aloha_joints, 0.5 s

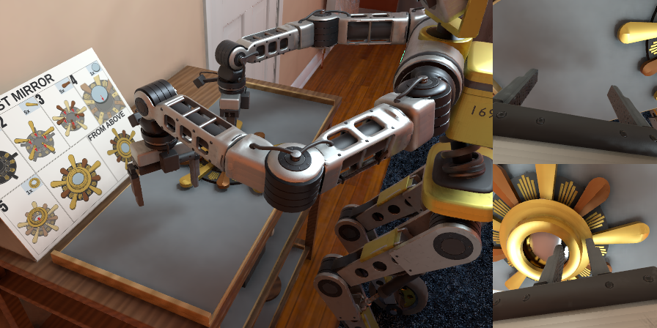R joints 85 -10 -87 53 -94 87 44, 482 111 837, -2 7 -100, 34 -94 -7, 34. L joints 78 62 -71 80 -97 98 -19, 485 411 874, 0 0 -100, -59 -81 0, 110. Torso joints 319. Base. Camera 63 972 1457, 32 -73 -60, -91 -41 1
[1.364, 1.080, -1.233, 1.402, -1.695, 1.702, -0.331, 1.00, 1.480, -0.174, -1.516, 0.932, -1.638, 1.521, 0.759, 0.31, 0.319, 0.000, 0.000, 0.000]

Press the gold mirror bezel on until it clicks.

[1.363, 1.080, -1.233, 1.403, -1.695, 1.702, -0.331, 1.00, 1.497, -0.199, -1.521, 0.906, -1.635, 1.548, 0.760, 0.00, 0.319, 0.000, 0.000, 0.000]
